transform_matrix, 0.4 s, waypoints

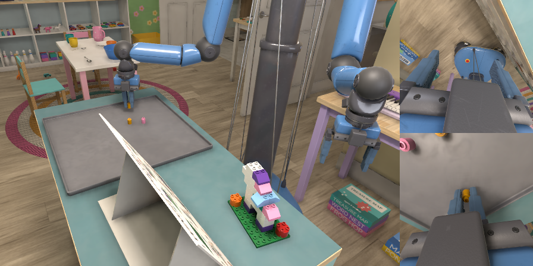R 234 -557 843, 0 0 -100, 32 -95 0, 14. L 491 227 935, 0 0 -100, 0 -100 0, 94. Base. Camera 1198 21 1394, -82 -23 -53, -29 96 4
right matrix: 0.946 0.324 -0.004 0.234 0.324 -0.946 -0.005 -0.557 -0.005 0.003 -1.000 0.843; gripper: 0.014
left matrix: 1.000 0.000 -0.001 0.491 0.000 -1.000 0.001 0.227 -0.001 -0.001 -1.000 0.935; gripper: 0.094
base: 0.000 0.000 0.000

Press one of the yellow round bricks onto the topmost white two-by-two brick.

right matrix: 0.943 0.333 -0.006 0.314 0.333 -0.943 0.003 -0.429 -0.004 -0.004 -1.000 0.893; gripper: 0.000
left matrix: 1.000 0.000 0.000 0.491 0.000 -1.000 0.000 0.228 0.000 0.000 -1.000 0.935
